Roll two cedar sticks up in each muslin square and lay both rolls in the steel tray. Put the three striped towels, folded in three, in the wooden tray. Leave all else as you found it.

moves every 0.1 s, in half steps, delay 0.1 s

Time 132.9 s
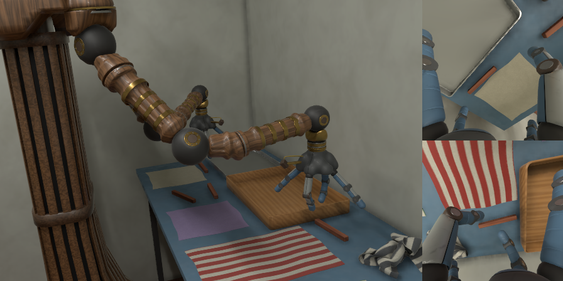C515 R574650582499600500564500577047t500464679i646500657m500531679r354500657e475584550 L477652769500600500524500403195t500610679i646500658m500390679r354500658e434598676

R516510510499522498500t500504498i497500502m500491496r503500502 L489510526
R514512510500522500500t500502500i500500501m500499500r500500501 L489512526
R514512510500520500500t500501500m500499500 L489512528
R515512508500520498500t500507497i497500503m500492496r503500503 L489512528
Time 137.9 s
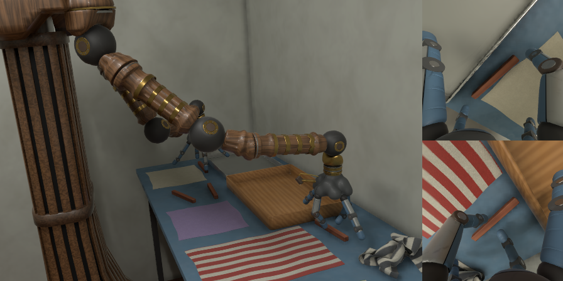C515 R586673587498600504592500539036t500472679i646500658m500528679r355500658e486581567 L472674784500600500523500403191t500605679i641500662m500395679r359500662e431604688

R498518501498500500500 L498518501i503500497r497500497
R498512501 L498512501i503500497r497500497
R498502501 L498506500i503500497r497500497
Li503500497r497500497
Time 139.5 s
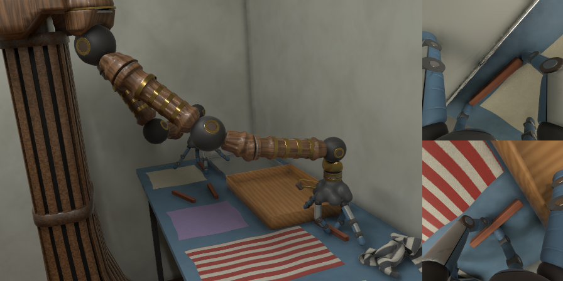C515 R586677587498600504592500539015t500483680i646500658m500518680r354500657e487581569 L472678784500600500523500403168t500596679i641500662m500408679r359500662e431604688

Rt500508495i493500506m500488493r506500505 Lt500497500m500505500
Rt500510494i492500506m500485491r508500506 Lt500497499m500505500
Ri492500506m500486492r508500506 Lt500496499m500505500
Rt500509495i492500506r508500506 Lt500496500m500505500
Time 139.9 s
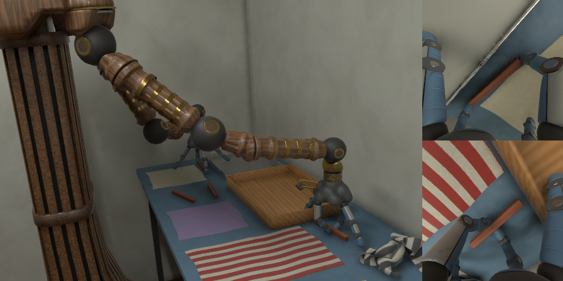C515 R586678587498600504592500539013t500484678i637500665m500517678r362500664e487581569 L472678784500600500523500403158t500591678i641500662m500414679r359500662e431604688

Ri492500505r508500505 Lt500499501m500503501
Ri492500505r508500505 Lt500495501i503500498m500509501r497500497
Ri492500505r508500505 Lt500490501i499500501m500516501r501500501
Ri492500505r507500504 Lt500488501i494500505m500517500r505500504
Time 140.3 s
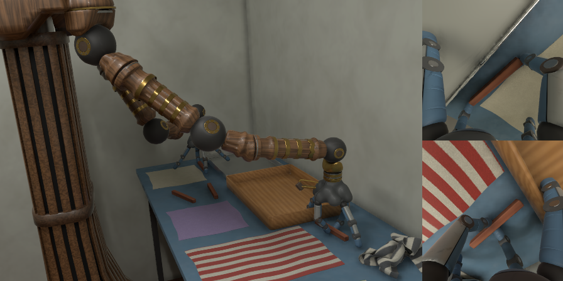C515 R586677587498600504592500539013t500484678i629500670m500517678r371500669e487581569 L472678784500600500523500403155t500591679i642500661m500416679r360500663e431604689

Ri492500505r507500504 Lt500487501i491500507m500518500r507500505
Ri491500505r507500504 Li491500507r507500505
Li494500504m500518500r504500503
Ri491500505r505500503 Li496500503
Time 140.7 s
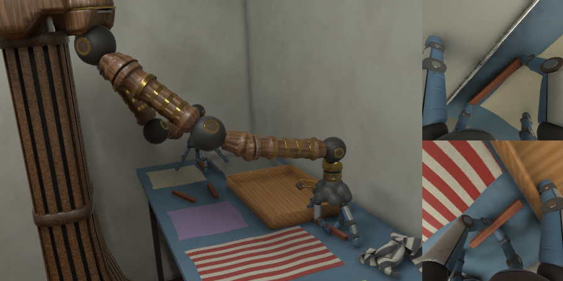C515 R586677588498600504592500539013t500484678i626500672m500517678r379500674e487581569 L472678784500600500523500403155t500590679i632500669m500416679r372500672e431604689

Ri491500504r505500503
L498498500i496500502
R499492498 L498494500i498500501r501500500
R499484498 L498488501
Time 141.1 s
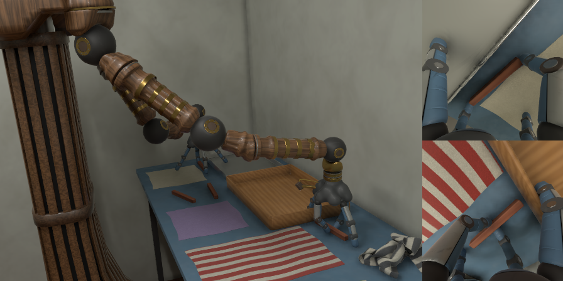C515 R586677588498600504592500539013t500484678i620500674m500517678r384500677e487581568 L472677784500600500523500403155t500590679i628500672m500416679r371500671e431604688

R496476499 L498480501i496500502
R495468503 L498474500r505500503
R495466503i497500502e506490491 L498472500i495500503r507500504
R497466503 L498472501i495500502
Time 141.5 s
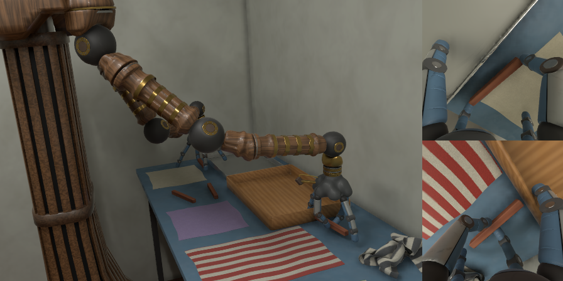C515 R586671587499600503592500539013t500484678i617500676m500517678r384500677e485581565 L472672784500600500523500403155t500590679i624500674m500416679r376500673e432604688

R497466503 L498472501
R497466503 L498474501i497500501r502500501
R497466503 L498474501i495500502r502500501
R497466503 L498474501
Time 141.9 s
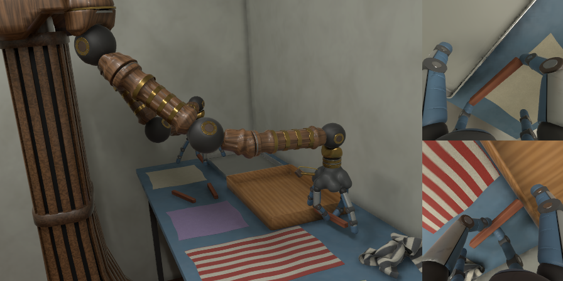C515 R586664588499600504592500539013t500484678i616500677m500517678r384500677e485581563 L472666784500600500523500403155t500590679i619500676m500416679r379500675e433603688

R497474503 L498480501
R497482503 L498486501
R495488503 L498492501
hold
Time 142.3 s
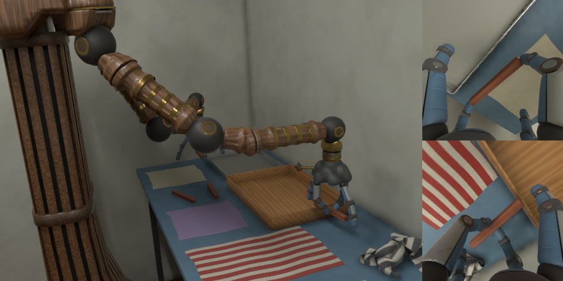C515 R586660588498600504592500539013t500484678i616500677m500517678r384500677e485580562 L472663784500600500523500403155t500590679i616500677m500416679r380500676e434602688

hold
R484492506 L487498495
R467486510 L476496488
R447480516 L464494479e485502476
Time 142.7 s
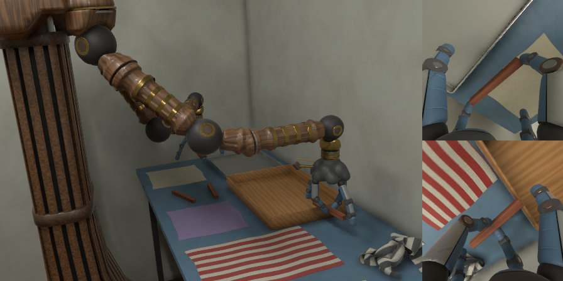C515 R583659589499600503592500539013t500484678i615500677m500517678r384500677e482583561 L470662783500600500523500403155t500590679i616500677m500416679r380500676e432603686

R433476521 L455492472
R429476521e454534485 L454492470
R428480523e457532489 L455496472
R430486526e457532498 L462500478
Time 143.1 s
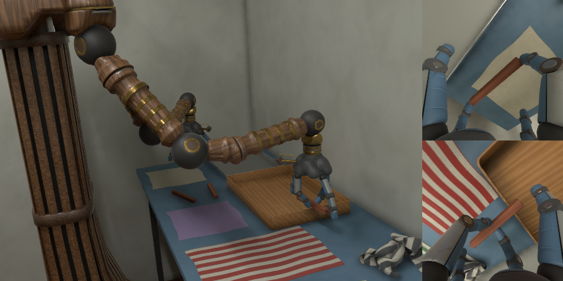C515 R568654594499600503592499539013t500484678i615500677m500517678r384500677e469592557 L460661776501600501523500403155t500590679i616500677m500416679r380500676e426604678

R431492530500502502500 L473502485
R430496532500504502500 L480502489
R428500534 L483502492
R428502534500504502500 L487502493
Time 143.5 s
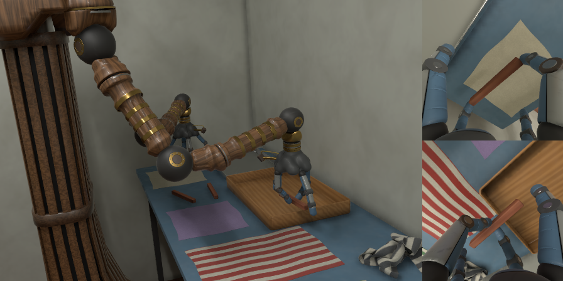C515 R552653601500600503593499537013t500484678i615500677m500517678r384500677e457601559 L455661773500600500523500403155t500590679i616500677m500416679r380500676e424603675

R430504534 L487502493
R430504534498504501500e456528518 L487502493
R430504534 L487502493500498500500
R430504532500502502500 L487502493
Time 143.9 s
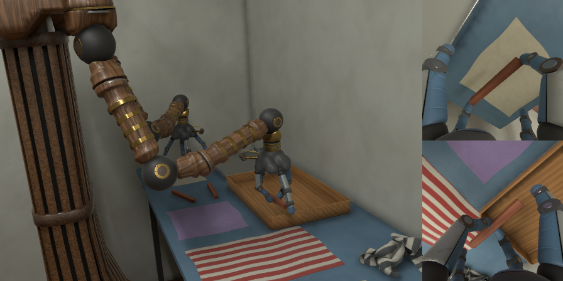C515 R535654609500600503594499535013t500484678i615500677m500517678r384500677e445609564 L453662771500600500524500403155t500590679i616500677m500416679r380500676e423603672

R430506532500504502500 L485502494
R430504534498504501500 L485504494
R428504534 L487504493
R430504534498502501500e443524548 L487504495
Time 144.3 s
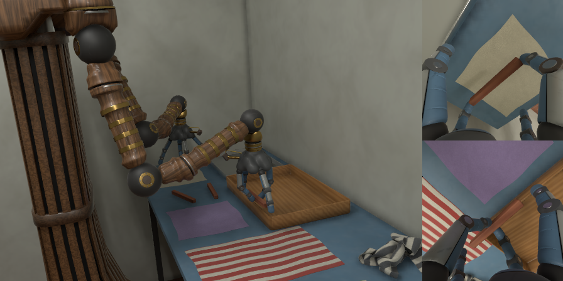C515 R522655615500600503595499533013t500484678i615500677m500517678r384500677e430617574 L450663769500600500524500403155t500590679i616500677m500416679r380500676e422603670

R430504532498504501500e442520552 L487502495
R442504527498504501500e454514536 L489502495
R453504521e474506506 L491502496
R456504518498502501500e486498474 L491502494
